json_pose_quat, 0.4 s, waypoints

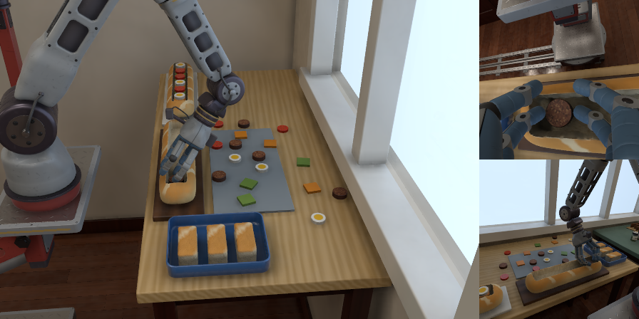R 576 28 81, -57 -22 -79, 0 96 -27, 35, tips 18 -26 146, 18 25 146, -18 26 146, -18 -26 146. Base. Camera 651 -1032 779, 8 84 -54, 100 -9 0
{"arm": {"position": [0.576, 0.028, 0.081], "rotation": [0.297, -0.039, -0.945, 0.129], "gripper": 0.035, "thumb": [0.018, -0.026, 0.146], "index": [0.018, 0.025, 0.146], "middle": [-0.018, 0.026, 0.146], "ring": [-0.018, -0.026, 0.146]}, "base": [0.000, 0.000, 0.000]}

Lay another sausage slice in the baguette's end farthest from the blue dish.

{"arm": {"position": [0.576, 0.028, 0.085], "gripper": 0.041, "thumb": [0.018, -0.029, 0.146], "index": [0.018, 0.029, 0.147], "middle": [-0.018, 0.028, 0.146], "ring": [-0.018, -0.029, 0.146]}}
